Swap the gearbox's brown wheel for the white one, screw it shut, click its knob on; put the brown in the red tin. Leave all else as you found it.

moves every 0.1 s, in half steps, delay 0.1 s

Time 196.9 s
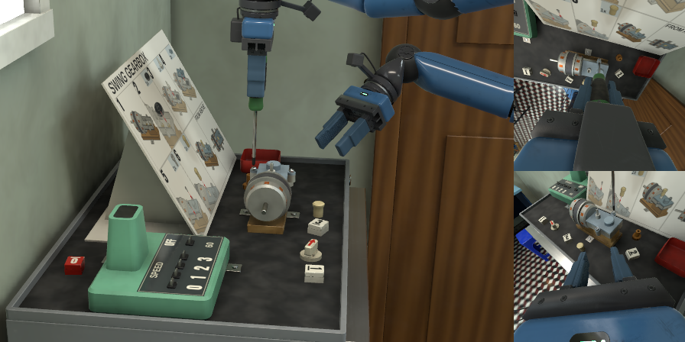C521 R540631619436555446435500576042e650607619 L506602606498600501495499600030e572548558

L501498498503384499500
L501500498503384499500
L501500498503384499500
L501498498503386499500
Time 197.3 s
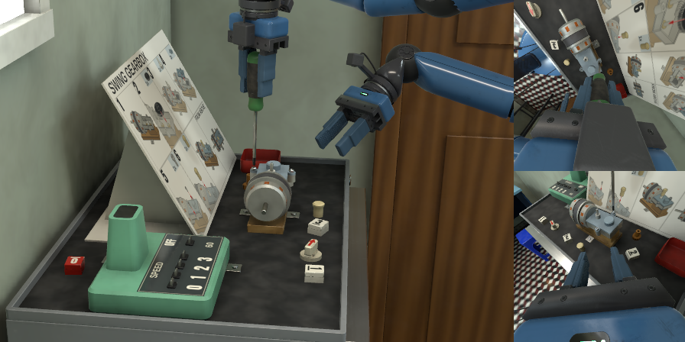C521 R540631619436555446435500576042e650607619 L506602606498600501419498559030e572548558

L501498498503386499500
L500498500503384499500
L502500501501388498500
L502500501501400498500
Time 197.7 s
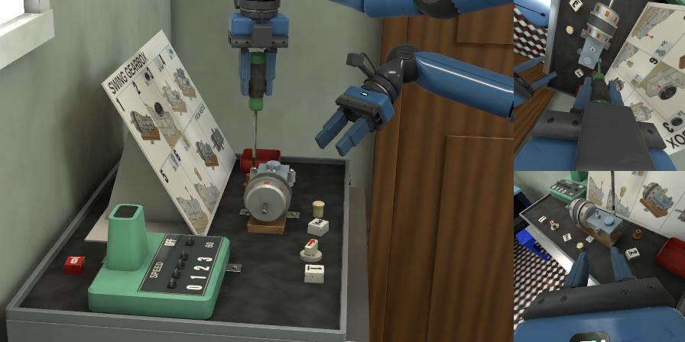C521 R540631619436555446435500576042e650607619 L506602606498600501401499485030e572548558

L501502498502418501500
L501508498502452501500
L503512499500488500500
L504510497498518499500
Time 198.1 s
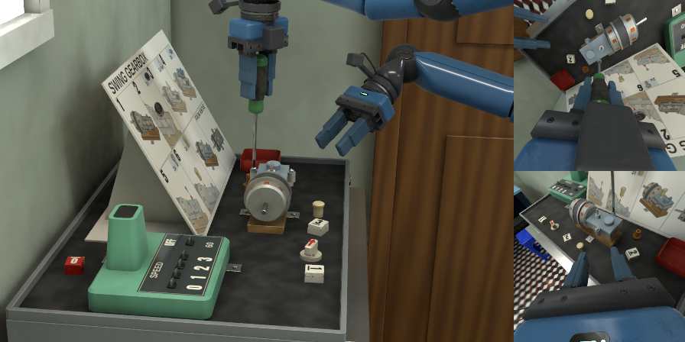C521 R540631619436555446435500576042e650607619 L506604605498600501427499432030e573549558

L504510497498544499500
L504512497498574499500
L504512497498596499500
L504512497496610500500
